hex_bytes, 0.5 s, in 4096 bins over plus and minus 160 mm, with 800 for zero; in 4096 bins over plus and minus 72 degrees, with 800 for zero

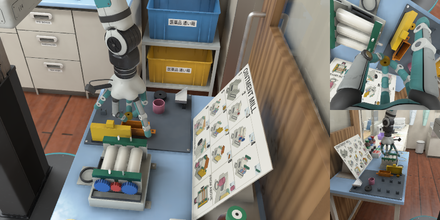R -87 611 670, 1 100 0, 58 -1 82, 20, tips 0 -18 146, 98 -32 141, 11 15 146, -10 14 146, -97 -31 141. Base. Camera 776, 2 66 75, 100 -4 0

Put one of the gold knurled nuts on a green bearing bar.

7E359A9267F8800692F788008008008008008008008008007F77F480182E81681E800800800
